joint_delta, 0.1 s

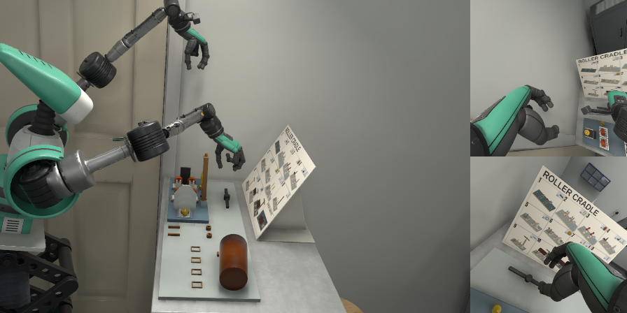R joints 128 7 -111 61 87 -72 75, 689 -7 1008, 2 9 -100, 94 -33 -1, 36, tips 15 21 124, 23 72 125, 6 72 126, -10 40 66, -21 39 59. L joints 151 2 -95 23 86 -105 36, 592 141 1330, 0 0 -100, -93 -37 0, 37, tips 15 -21 124, 24 -73 125, 6 -73 125, -10 -40 66, -22 -39 59. Torso joints 168. Base. Camera 31 -1465 1648, 40 85 -35, 92 -39 10

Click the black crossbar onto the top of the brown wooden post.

R464460478458480503491500t500500500i500500500r500500499l500500500 L500501500504500500503501t501500500i500500500r500500500l500500500 B500500500
